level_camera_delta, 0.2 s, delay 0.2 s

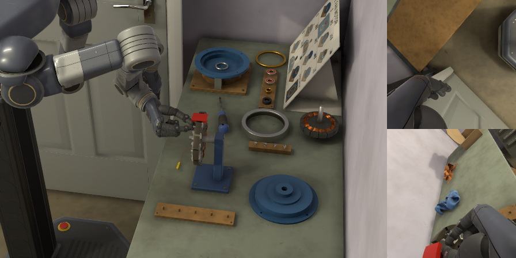R -13 1077 1406, 97 13 -18, -21 26 -94, 0, tips 16 38 123, 17 55 125, 6 45 63, -10 43 56, -22 42 51. L -208 1339 1938, -67 68 30, -68 -72 12, 96, tips 15 12 123, 21 -106 124, 4 -106 125, -12 -107 122, -28 -104 102. Base. Camera 2082, 0 61 79, 100 0 0

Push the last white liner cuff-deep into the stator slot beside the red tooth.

R502501499500501503501t499500499i500499498m500499506r500498507l501497504 L503501500500500500500 B500500500
